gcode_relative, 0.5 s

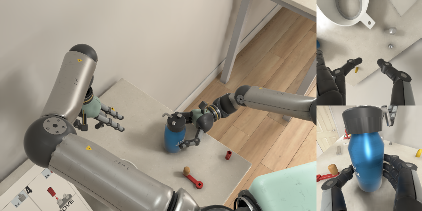R 529 125 53, -29 95 -10, 96 29 0, 63, tips 0 -42 144, 23 38 146, 0 38 146, -23 38 146. L 579 406 152, 0 -1 -100, 24 97 -1, 36, tips 0 29 145, 23 -103 129, 0 -25 146, -23 -100 132. Base. Camera -87 417 1139, 56 -20 -80, -28 -96 4

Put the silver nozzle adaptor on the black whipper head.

T1 G91 G1 X0.0 Y0.0 Z0.0 A0.0 B0.0 C0.0 S48.0
T2 G91 G1 X11.9 Y60.0 Z-33.1 A-0.1 B0.4 C37.0 S35.0
